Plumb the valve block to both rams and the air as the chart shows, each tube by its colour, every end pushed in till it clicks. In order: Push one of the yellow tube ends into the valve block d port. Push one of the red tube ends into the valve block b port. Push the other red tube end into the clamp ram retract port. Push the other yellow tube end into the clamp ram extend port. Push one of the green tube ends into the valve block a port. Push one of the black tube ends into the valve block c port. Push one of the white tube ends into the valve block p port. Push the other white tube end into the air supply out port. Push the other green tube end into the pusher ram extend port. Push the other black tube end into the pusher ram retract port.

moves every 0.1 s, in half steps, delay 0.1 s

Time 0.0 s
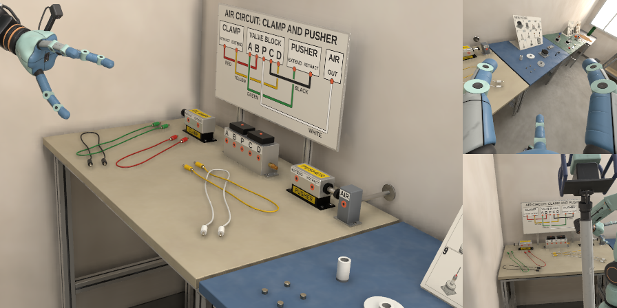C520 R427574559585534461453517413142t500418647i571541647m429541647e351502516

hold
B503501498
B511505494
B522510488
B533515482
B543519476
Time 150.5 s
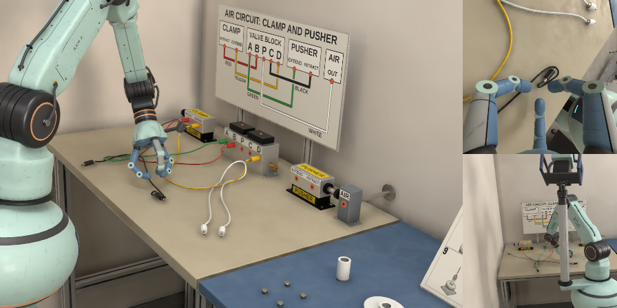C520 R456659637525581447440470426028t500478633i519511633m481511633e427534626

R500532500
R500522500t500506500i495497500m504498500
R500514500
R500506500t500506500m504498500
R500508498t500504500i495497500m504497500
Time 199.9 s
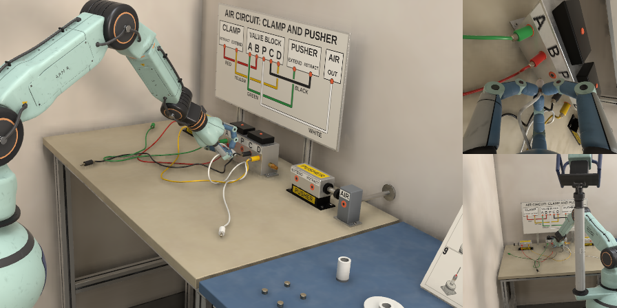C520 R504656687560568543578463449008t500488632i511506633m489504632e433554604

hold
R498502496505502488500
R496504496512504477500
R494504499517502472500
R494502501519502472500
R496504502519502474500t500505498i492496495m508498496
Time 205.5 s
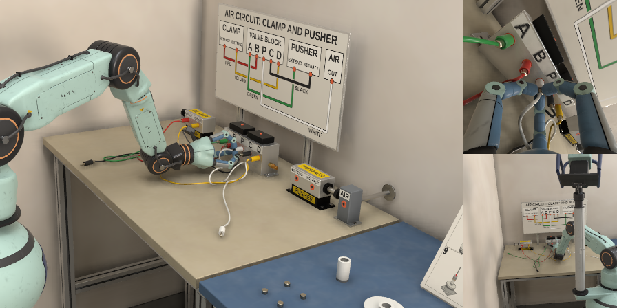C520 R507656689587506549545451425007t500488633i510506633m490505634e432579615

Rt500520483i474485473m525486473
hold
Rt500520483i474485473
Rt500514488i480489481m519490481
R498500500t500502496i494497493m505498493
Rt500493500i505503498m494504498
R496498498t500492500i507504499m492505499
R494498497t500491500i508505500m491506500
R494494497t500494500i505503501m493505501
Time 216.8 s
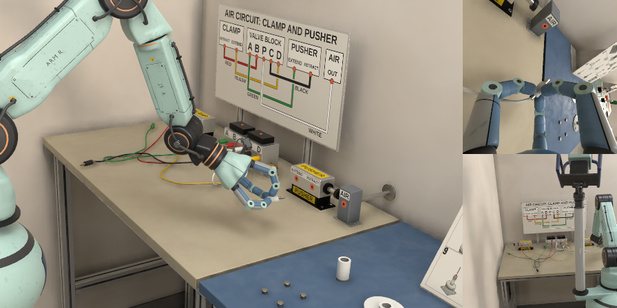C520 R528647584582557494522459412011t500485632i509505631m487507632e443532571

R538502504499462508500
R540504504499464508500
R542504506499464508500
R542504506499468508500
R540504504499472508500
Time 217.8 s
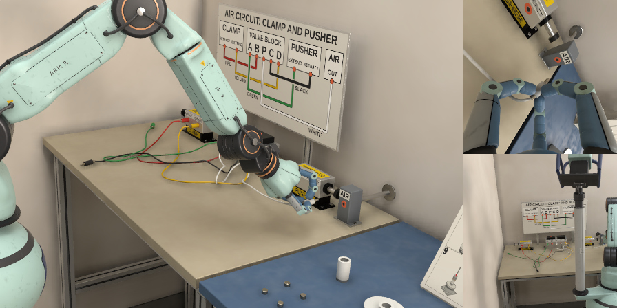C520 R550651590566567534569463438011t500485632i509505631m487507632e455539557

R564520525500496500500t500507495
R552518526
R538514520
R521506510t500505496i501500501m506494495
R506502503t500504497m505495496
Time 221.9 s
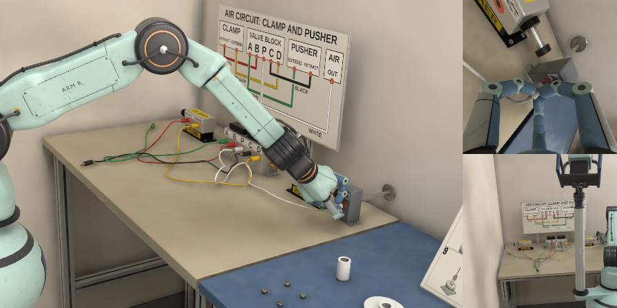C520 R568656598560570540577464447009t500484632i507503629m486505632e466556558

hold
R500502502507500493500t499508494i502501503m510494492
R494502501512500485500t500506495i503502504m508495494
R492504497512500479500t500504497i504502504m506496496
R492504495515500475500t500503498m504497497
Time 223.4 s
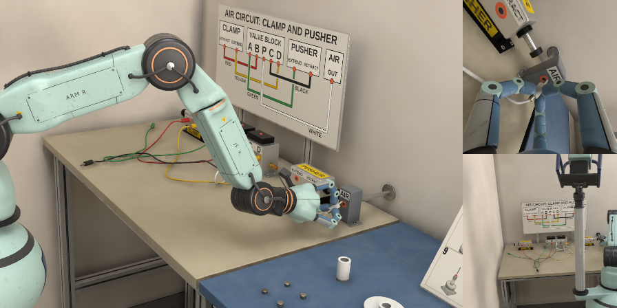C520 R566656596581529552559452435012t500484632i511506631m487507632e469563557

Rm501499499
R500498500t500501500m500499500
R498498500t500499500m499500500
Rt500497500i503501500m498501500
R496502498t500496500i504502500m497502500
R496502498i503502500
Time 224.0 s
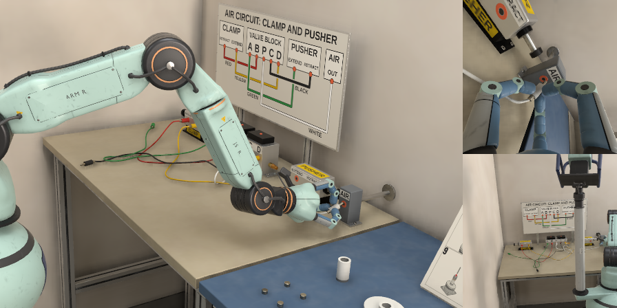C520 R565656596580529552559452435014t500483633i511507631m486508632e469563557

R494504495t500499500i503502501
hold
R496504498i502501501
R496502498i502501501
R496502498
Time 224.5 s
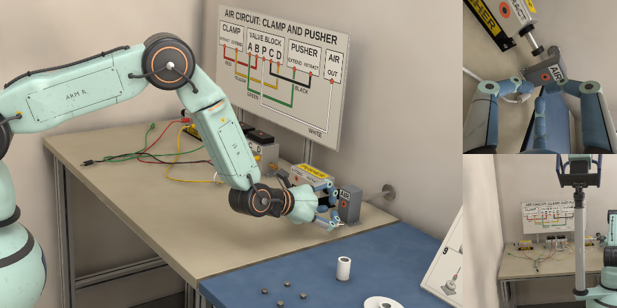C520 R564657595580529552559452435021t500481633i515509632m484509633e469563556

hold
Rm499500500
hold
R498496500500500502500t500497500i503501500m497502500
R490482497499504510500
R481468492496506522500t500498500
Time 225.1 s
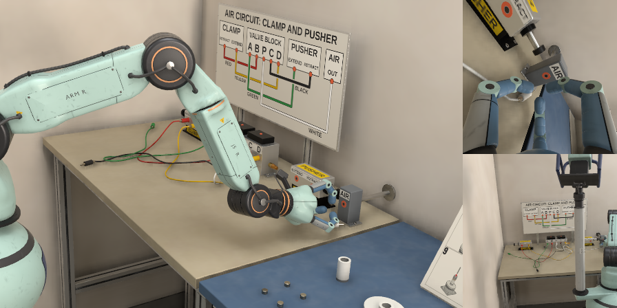C520 R564657595580530552559452435023t500480633i517510632m483510633e469563556

R479468494493508529500
R481476494491512531500
R484486498488514533500
R486488499488516533500
R486492499489518531500
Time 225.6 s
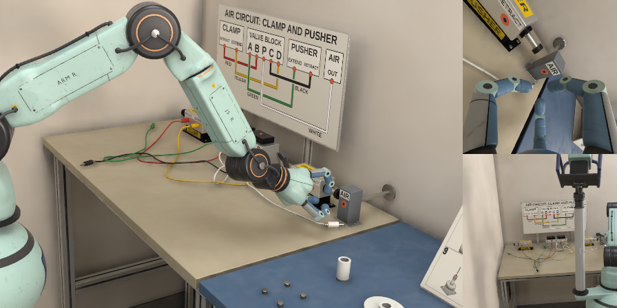C520 R559651593574552542564463432028t500478633i519511632m481511633e461547557

R488494499487520529500
R492498501485520529500
R494504501485522527500
R500516502486522523500
R504524502486520519500
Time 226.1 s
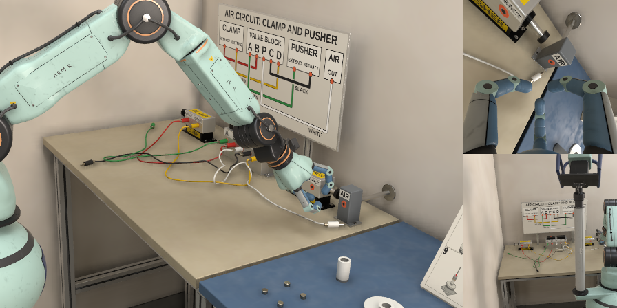C520 R556651592563575521559471425028t500478633i519511632m481511633e456542561

R506518503491514511500
R504506500
hold
hold
R514514501500504500500
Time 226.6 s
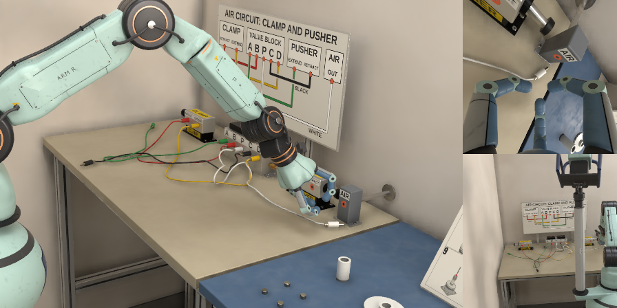C520 R556655592558581510554471421028t500478633i519511632m481511633e458546565

R528526505500508500500
R534532506500510500500
R532528505500510500500
R524528505
R514526501
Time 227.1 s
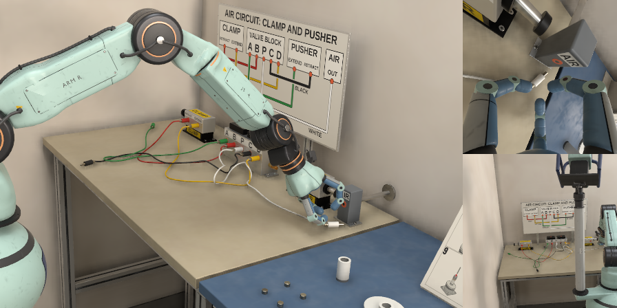C520 R562661593558581506549471418028t500478633i519511632m481511633e462554567

R508522501
R504516500
R502510500
R500504500
hold
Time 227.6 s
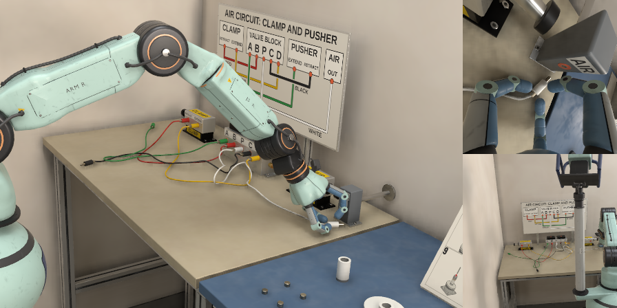C520 R564666594558581506549471418028t500478633i519511632m481511633e464559567

hold
R500498500500502500500t500506500i496498500m504497500
hold
R500500502i496498500m504497500
R500504502t500504500i496498500m505498500
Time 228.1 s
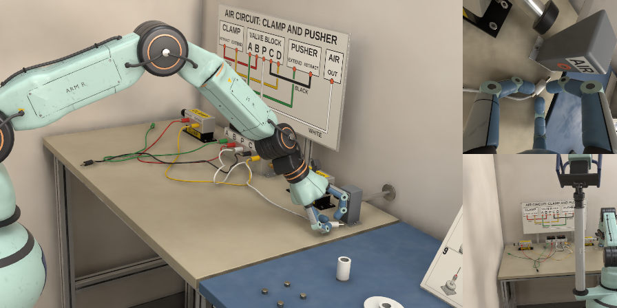C520 R564666594558581505548471417020t500483633i516509632m484509633e464559567

R500508500t500503500i496498500m505498500
R500508500t500504500i496498500m505498500
R500506500t500499500i496498500m502499500
R500508500i496498500m499500500
Rt500501499i498499499m502498498
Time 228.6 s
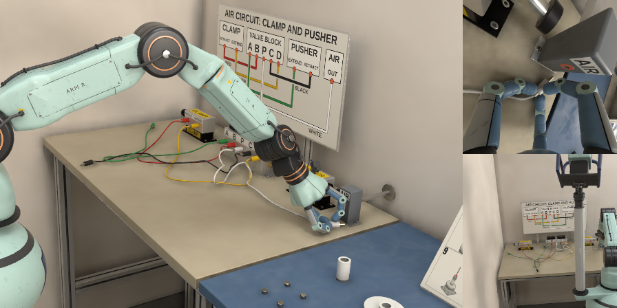C520 R564667594559581505548471417012t500486633i512507633m488507633e464560568

Rt500504498i495498497m505496496
R500510500
hold
R500506498i496498498
R502502498i497498499
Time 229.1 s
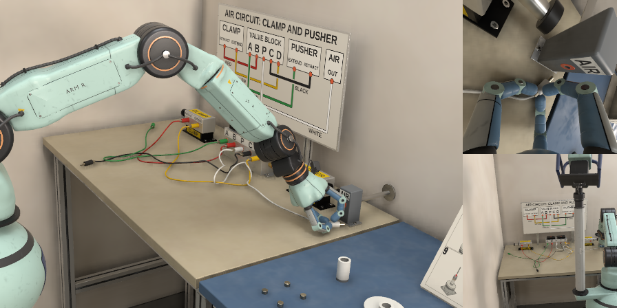C520 R564667594559581505548471417010t500487632i511507631m489508632e465560568

R502498500i498498500
R500490500
R498480498t500503498
R494472495t500503498i497499498m504497497
R487464493t500504498i497498498m505497497
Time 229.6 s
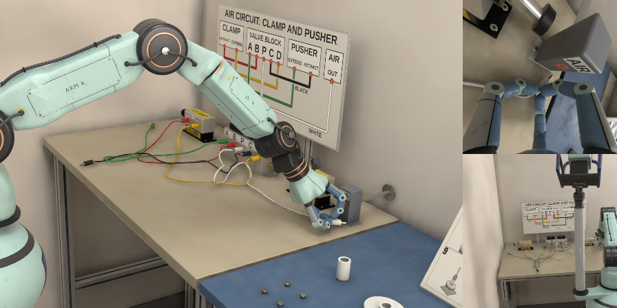C520 R564664593558581505548471417006t500488632i509505631m490506631e464558567

R483458490
R487472493
hold
hold
R500500500
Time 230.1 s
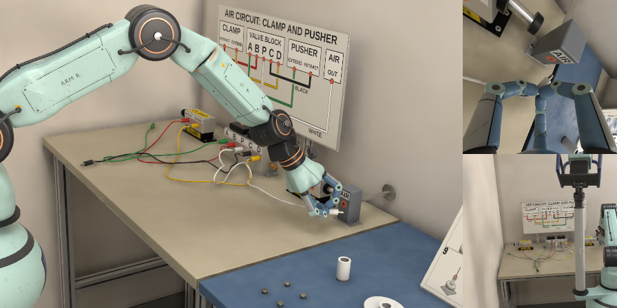C520 R561657592559581505548471417004t500488632i507503629m491507632e461551566

Rt500502499i501501502m503497499
R492502497
R486508497500498500500m503497498
R486514497t500504498i499500500m504496497
R488520499i498499499m505496496
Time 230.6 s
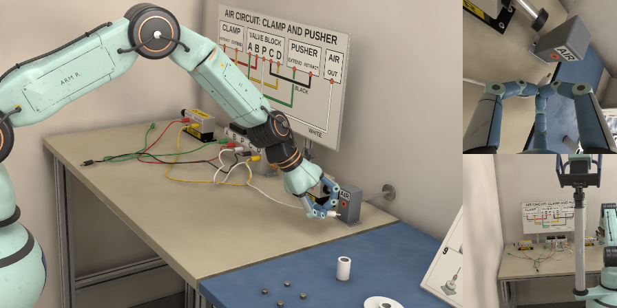C520 R560658591559581506548471418004t500488632i507504630m492506632e460550566

R490530503t500505497
R491534505t500504498i499500500m504496497
R495528506i500500501
R498516502m503496498
R500506500t500500499i503502501m500498498
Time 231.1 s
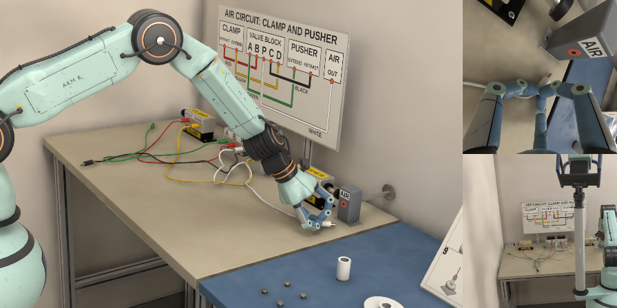C520 R557665592558581506548471418003t500489633i506503630m492507633e461553567

R500500500t500493500i509505502m494501499
R500498500t500489500i513507502m490504499
Ri512507502m490504500
R500498500i507504501m493503501
R500496500
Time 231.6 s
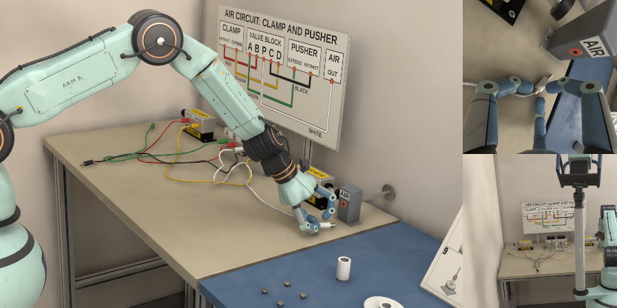C520 R557666592558581506548471418025t500479633i518510632m483510632e462554567

R500488500
R498478500500498500500
R488470499
R478468498
R482478498
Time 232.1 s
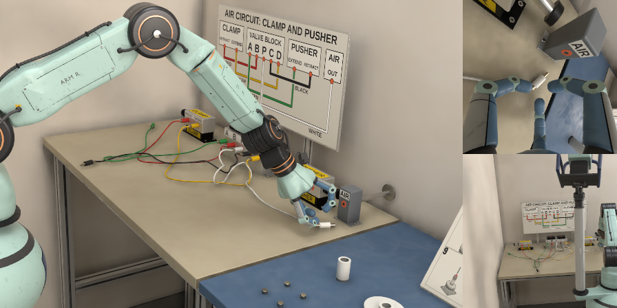C520 R556660592558581506549471418028t500478633i519511632m481511632e460550566

hold
hold
hold
R516512504500498500500
R530524505500496500500
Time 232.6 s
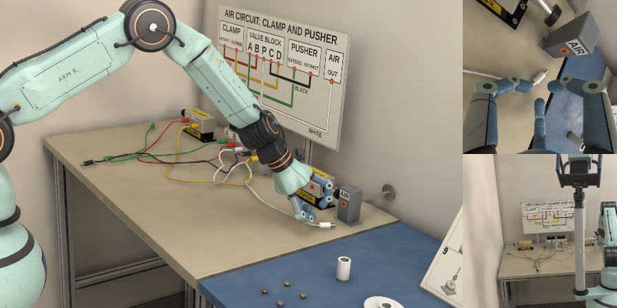C520 R555659592558581506549471418028t500478633i519511632m481511632e458547566

R528530503
R516526502
R506520501
R502516500
R504508500
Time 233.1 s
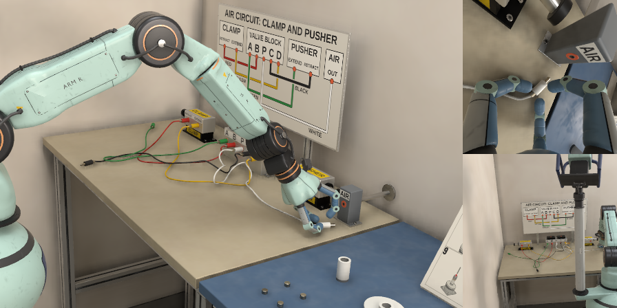C520 R559666593558581507551471419028t500478633i519511632m481511632e462555567

R502504500
hold
hold
R500500498500496500500t500506500i496498500m504498500
hold
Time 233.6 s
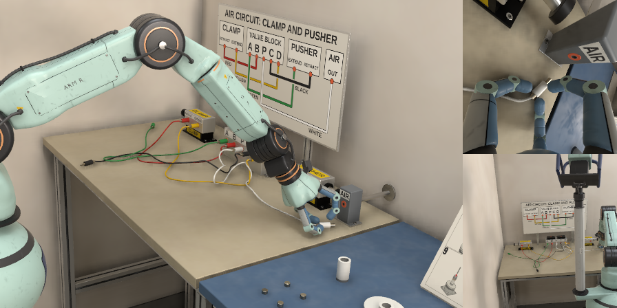C520 R560666593558581507551471419028t500478633i519511632m481511632e463556567

R500502498500496500500i496498500m504498500
R500506500t500504500i496498500m504498500
R500508500t500504500i496498500m504498500
R500510500i496498500m504498500
R500510498i496498500m500499500
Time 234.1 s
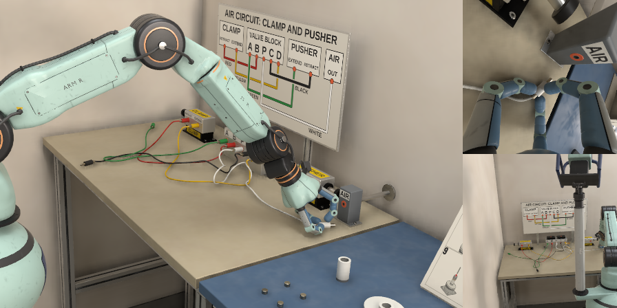C520 R559667593558581509553471420014t500486633i513508633m487509633e463556566

R502512498t500499500i498499500m499499500
Rt500502498i497498498m503497498
R502514498t500503498i495497497m504496497
hold
hold
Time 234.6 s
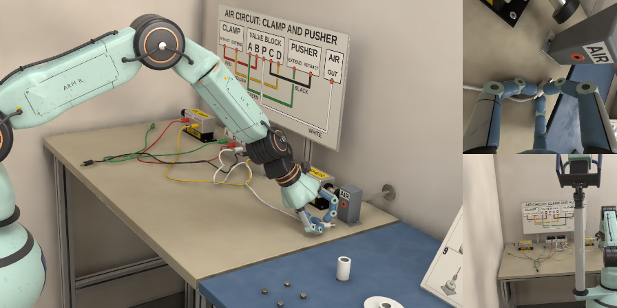C520 R559667593558581509553471420012t500486632i512507632m488509632e463556566

R502512498t500503498m505495497
R502508498
R502502498
R502496498t500505497i496498499m506494495
R502486498
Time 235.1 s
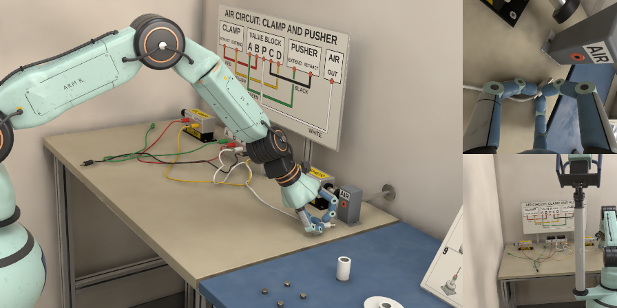C520 R559667593558581509553471420011t500486633i510506630m488508633e463556566

R500474498
R500460500t500504497i500501501m505494496
R500456500t500505498i497498499m505496497
R500472500i497498498m505496497
R500490500
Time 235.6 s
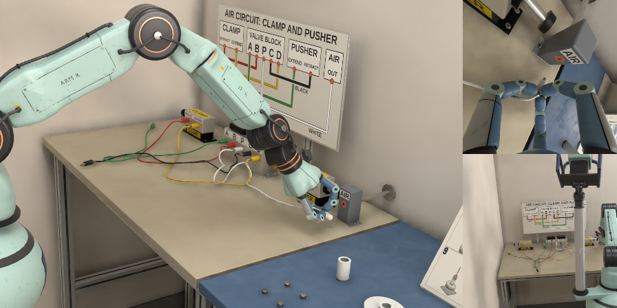C520 R560658592558581509553471420008t500488633i509505631m489507632e461551565

hold
hold
R496488498501492494500
R494476495503482488500
R497478494504476484500
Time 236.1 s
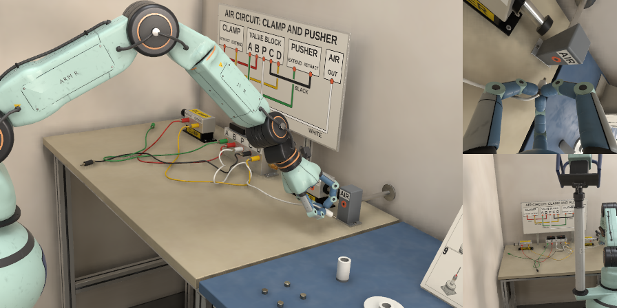C520 R559656592560579512555470422008t500488633i509505631m489507632e460549565

R498492496506472485500
R502500498506470483500
R506506503508470483500t500505497i495497497m506495496
R513510507508476485500
R519512510507484487500t500506496m507495495
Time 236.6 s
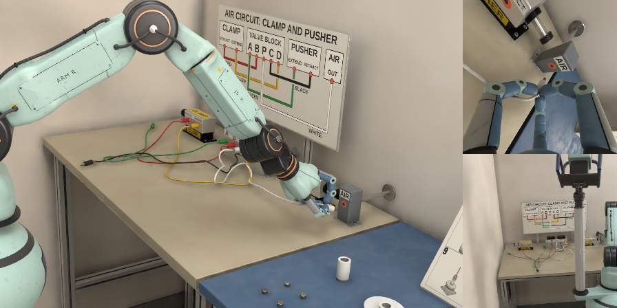C520 R560654593566568532568464436008t500488633i509505631m489507633e460547559

R513512507510490481500t500505497m506496496
R504508502515494473500
R500504498517496470500m507495496
R500502498517496468500t500506496m508495495
R500506500517496468500t500507496i494496496m509494494
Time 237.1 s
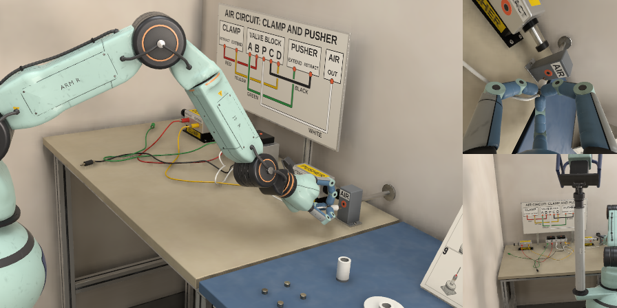C520 R563656594575548545565457437008t500488633i509505631m489507633e465553557

R500504500517496470500t500507495i493496495
R500504498517496470500
R500504498515496471500m509494493
R500504500510496481500
hold
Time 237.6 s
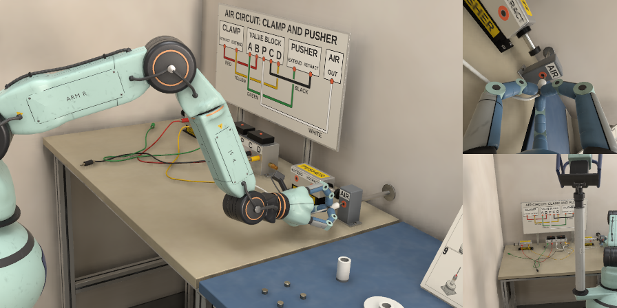C520 R563656594583522552555452432007t500488633i509505631m489507633e470565556

Ri494497496m508495494
Rt500506496i495497497m507496495
hold
hold
R499502506493498507500
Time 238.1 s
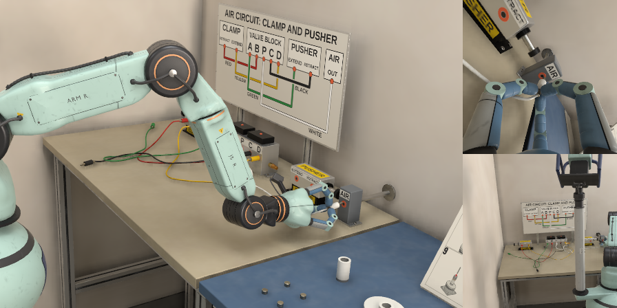C520 R563656594583518553554451432008t500488633i509505631m489507633e471567556

R501500508488496515500
R503500506491496513500
R506500503i494497496m508495494
R504502500i495497497m507495495
R504502500
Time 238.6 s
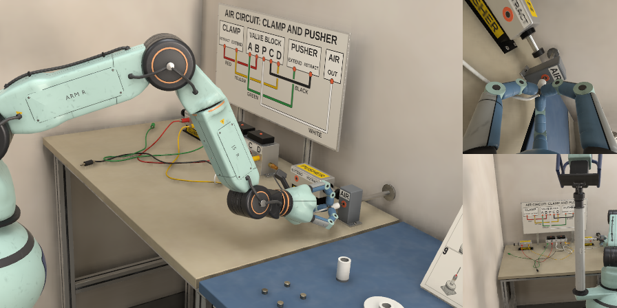C520 R564656596580527553559451436008t500488633i509505631m489507633e469563556

R506502503
hold
R504500502
hold
R502500502
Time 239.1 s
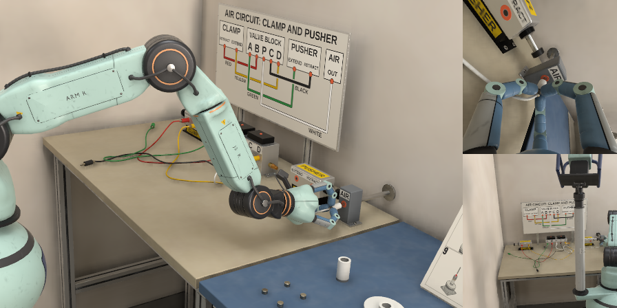C520 R565656596580527553559451436008t500488633i509505631m489507633e470564556

hold
hold
R504498502498500502500t500508495i493496495m509494493
R508498503498498504500t500509494i492495494m510493492
R510498505498498504500i491495494m511493492
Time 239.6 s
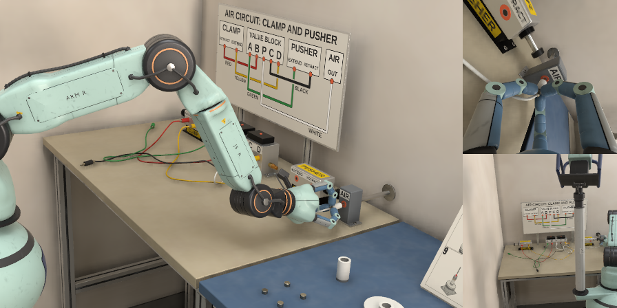C520 R565656596580529553560451436007t500488634i509505631m489507633e470564556

R510498505t500510493i490494493m513492490
R509498507t500511492i489494492m514492489
R508498505i488493491m514491488
Rt500512492
hold
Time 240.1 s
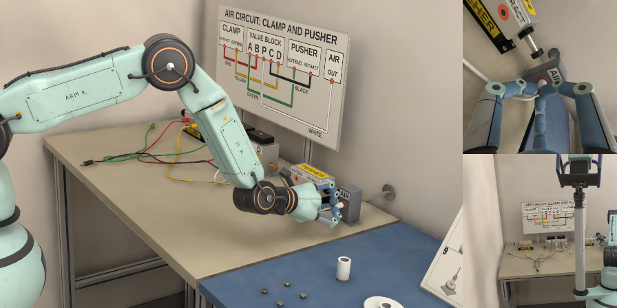C520 R566656597579530553561452437007t500488633i509505631m489507633e469563556

hold
R510500505t500514490i486492489m517490486
R511500507t500519484i479488480m524486477
R515500510t500520483i478488479m525486475
R519500512
R521498514
